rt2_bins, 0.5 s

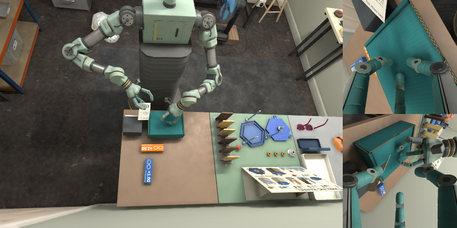R 416 -129 196, 49 68 -55, 45 34 82, 66, tips 0 -44 146, 34 20 147, -34 20 147. L 491 -6 100, 25 -53 -81, -95 5 -32, 31, tips 0 23 146, 20 -12 147, -21 -12 147. Base. Camera 933 -185 1304, -36 17 -92, 9 99 14

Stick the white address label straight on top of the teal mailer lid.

0 128 128 128 128 128 128 142 128 131 128 128 128 128 128 128 128 128 128 127 123 141 128 197 128 128 128 128 128 128 128 128 128 128 128 128
